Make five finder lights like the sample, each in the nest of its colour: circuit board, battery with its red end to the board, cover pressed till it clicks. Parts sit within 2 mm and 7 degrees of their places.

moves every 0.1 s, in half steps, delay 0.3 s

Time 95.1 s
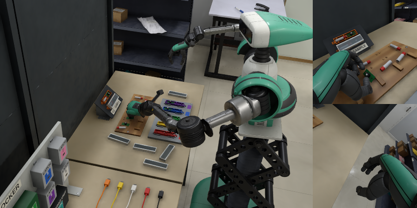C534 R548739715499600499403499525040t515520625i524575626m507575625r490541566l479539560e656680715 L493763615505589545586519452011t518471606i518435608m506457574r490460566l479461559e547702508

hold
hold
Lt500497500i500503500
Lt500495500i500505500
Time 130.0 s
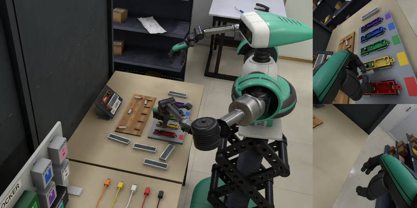C534 R548739715499600499403499525040t515520625i524575626m507575625r490541566l479539560e656680715 L528758587498600500507500400000t517465606i519444608m506456565r490458558l478459552e557688488

L510516484499514498500
L504514494500506500500
hold
L500502500
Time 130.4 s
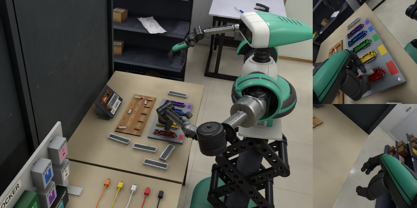C534 R548739715499600499403499525040t515520625i524575626m507575625r490541566l479539560e656680715 L532760579499600501484501401000t517465606i519444608m506456565r490458558l478459552e562689484

hold
hold
L502500499497498499500t502496499r500499499
L504500500497496499500e498492501
L504502500499496498500
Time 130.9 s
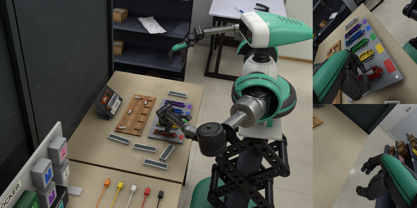C534 R548739715499600499403499525040t515520625i524575626m507575625r490541566l479539560e656680715 L532761579499600501483501401000t517465606i519444608m506456565r490458558l478459552e562690483

L502502499499496498500
L500508500
L500508500
L500510500
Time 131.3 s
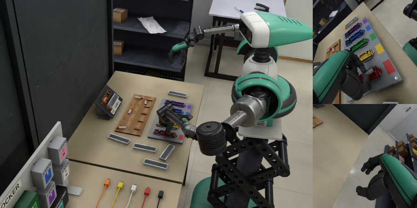C534 R548739715499600499403499525040t515520625i524575626m507575625r490541566l479539560e656680715 L533762579500600499486499401000t519465607i519445608m506456565r490458557l478459552e562689484

L500508500t500497498
Lt500499500i500501500
Lt500501500i500499500
Li500498500
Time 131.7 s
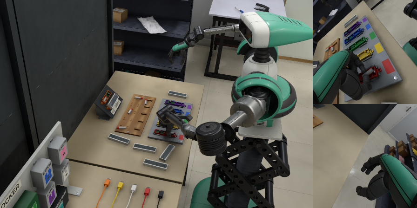C534 R548739715499600499403499525040t515520625i524575626m507575625r490541566l479539560e656680715 L533763579500600499486499401000t519466607i519445608m506456565r490458557l478459552e561689484

Lt500502500i500497500
Lt500503500
Li499497501
Lt500503501
hold
Li499498501
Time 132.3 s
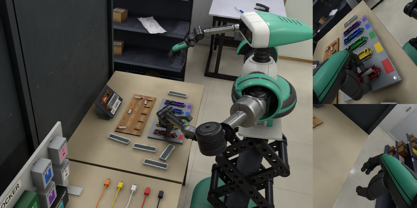C534 R548739715499600499403499525040t515520625i524575626m507575625r490541566l479539560e656680715 L533764579500600499486499401004t519468606i519443607m506456565r490458557l478459552e561690484

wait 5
L498500501i500499501
hold
hold
hold
Lt498497500i500502501m500501510r500502509l501502508
Lt498495499i500505500
Lt499495499
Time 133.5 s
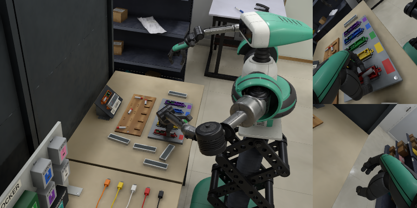C534 R548739715499600500403499525040t515520625i524575626m507575625r490541566l479539560e656680715 L533764579500600499486499401006t519470607i518441608m506456565r490458557l478459552e561690484

Lt500496500i501505500l500500502
Lt500501500i500501500
Lt500498498i500502498m500500499r500500499l500500499
Lt500497497i500503497m500500497r500500497l500500497
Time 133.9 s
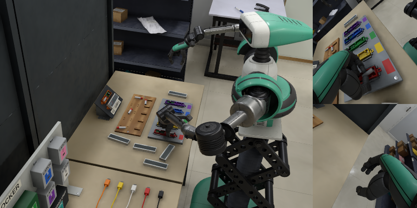C534 R548739715499600499403499525040t515520625i524575626m507575625r490541566l479539560e656680715 L533764579500600499486499401001t517466607i519445608m506457574r490460566l479461559e561690484

Li501503498l501500497
Lt501496498m500500497r500500497
Li501504499m500500497r500500497l501499498
Lt500497498m500500497l500500498
Lm500500497r500500497l500500498
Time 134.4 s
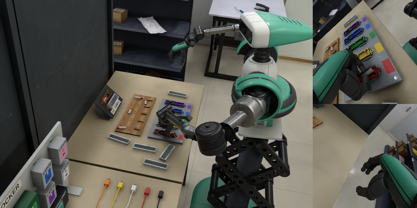C534 R548739715499600499403499525040t515520625i524575626m507575625r490541566l479539560e656680715 L533764579500600499486499401000t518466606i519445607m506457572r490460563l479461557e561690484

L500494500m500500497l500500498
L500488500
L500484500501506502500m500500497r500499498l500499498
L500484500502514504500
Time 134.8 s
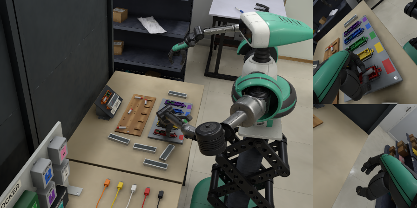C534 R548739715499600499403499525040t515520625i524575626m507575625r490541566l479539560e656680715 L533764579500600499486499401000t518466606i519445608m506456568r490460560l479461555e561690484

L502492499502520504500
L503500501503520501500m500499499r500498499l500499500
L501504502503516501500
L500504500501510502500
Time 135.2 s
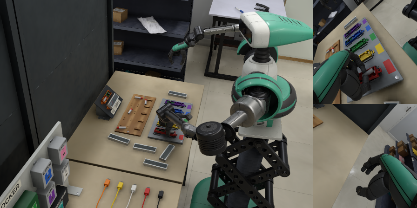C534 R548739715499600499403499525040t515520625i524575626m507575625r490541566l479539560e656680715 L533761579499600500482499402000t518466606i519445608m507456565r490459558l478460552e561689484

hold
L502500499500502500500
L500500500
hold
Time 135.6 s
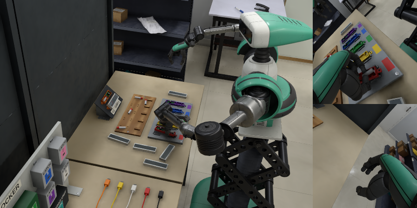C534 R548739715499600499403499525040t515520625i524575626m507575625r490541566l479539560e656680715 L533761579498600501471501404001t517466606i519445608m506456564r490457557l478459552e560690485

hold
L500498500502494499500
L499498498504488498500
L499500498505480497500
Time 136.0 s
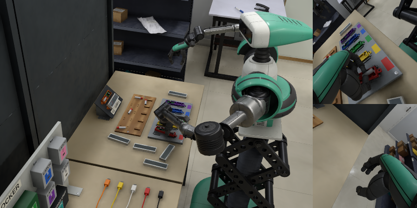C534 R548739715499600500403499525040t515520625i524575626m507575625r490541566l479539560e656680715 L533762579498600501470501405001t517466606i519445608m506456564r490457557l478459552e560690485

L499500498505476497500
L499500498505476497500
L499498498505480497500
L502498499504488498500
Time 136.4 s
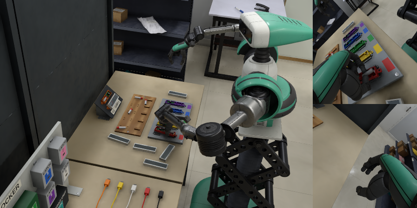C534 R548739715499600499403499525040t515520625i524575626m507575625r490541566l479539560e656680715 L533762579499600503477503403001t517466606i519445608m506456564r490457557l478459552e562690484

Lt501497499i501505497
L500500500
hold
hold
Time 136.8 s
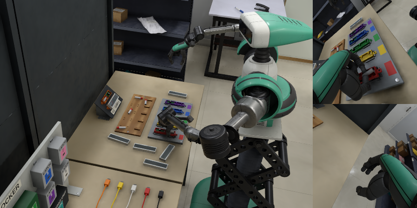C534 R548739715499600499403499525040t515520625i524575626m507575625r490541566l479539560e656680715 L533761579500600507491507401001t517466606i519445608m506456564r490457557l478459552e565690481

hold
L499500503491500500500e487490511
L500502504484500499500
L499504503
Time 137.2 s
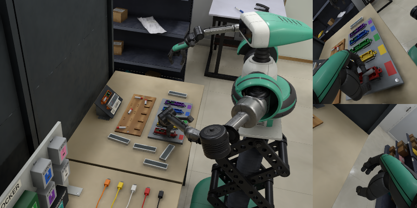C534 R548739715499600499403499525040t515520625i524575626m507575625r490541566l479539560e656680715 L533762579500600507491507401001t518466607i520445608m506456564r490457557l478459552e565690481

L500508500496500500500
L500508500
L502506499
L502504499
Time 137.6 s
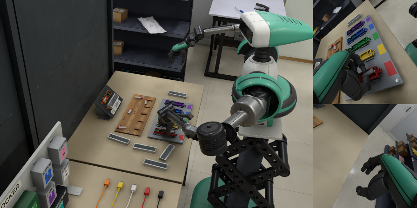C534 R548739715499600499403499525040t515520625i524575626m507575625r490541566l479539560e656680715 L533762579500600499491500400001t518466607i520445608m506456564r490457557l478459552e562689483

hold
hold
L500500500500506500500t501494497i500506497
L500500500500512500500t501493496i500507496r500500499l500500499
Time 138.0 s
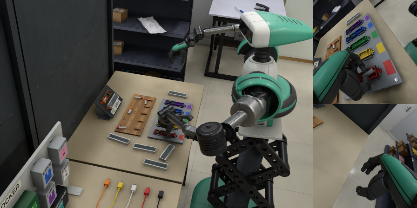C534 R548739715499600500403499525040t515520625i524575626m507575625r490541566l479539560e656680715 L533764579500600499492499400001t518466607i520445608m506456564r490457557l478459552e562689484

L501500502500518500500t501492496i501508496m500500499
L501500502500522500500
L501500502500522500500
L501500502500520500500
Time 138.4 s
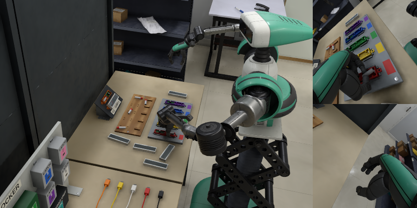C534 R548739715499600500403499525040t515520625i524575626m507575625r490541566l479539560e656680715 L533764579500600499488499401001t518466607i519445608m507456564r490457557l478459552e561690484

L500500500500512500500
hold
hold
hold
